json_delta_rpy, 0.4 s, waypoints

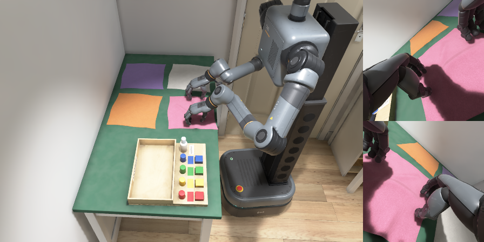R 414 -136 29, 6 0 -100, 99 -13 6, 44, tips 17 16 124, 26 76 125, 6 77 125, -15 77 121. L 438 35 29, 7 0 -100, -99 14 -7, 41, tips 17 -17 123, 26 -74 124, 6 -76 124, -15 -77 121. Base. Camera 602 1020 1051, -6 -69 -72, -100 9 0

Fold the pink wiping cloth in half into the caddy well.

{"right": {"position": {"x": 21.3, "y": -2.8, "z": -2.2}, "rotation": {"roll": 0.3, "pitch": 3.3, "yaw": 0.0}, "grip": 0.40, "thumb": {"thumb_x": -0.5, "thumb_y": 2.0, "thumb_z": 0.1}, "index": {"index_x": -0.3, "index_y": -1.2, "index_z": 0.5}, "middle": {"middle_x": 0.0, "middle_y": -2.8, "middle_z": -0.2}, "ring": {"ring_x": -0.1, "ring_y": -1.1, "ring_z": 0.0}}, "left": {"position": {"x": 21.5, "y": -3.2, "z": -1.2}, "rotation": {"roll": 0.2, "pitch": 2.8, "yaw": 0.0}, "grip": 0.36, "thumb": {"thumb_x": -0.2, "thumb_y": -6.4, "thumb_z": 0.1}, "index": {"index_x": 0.0, "index_y": 3.2, "index_z": 0.0}, "middle": {"middle_x": 0.0, "middle_y": 2.7, "middle_z": 0.0}, "ring": {"ring_x": 0.0, "ring_y": 1.8, "ring_z": 0.0}}, "base": {"forward": -0.1, "left": 0.0, "turn_left": 0.0}}
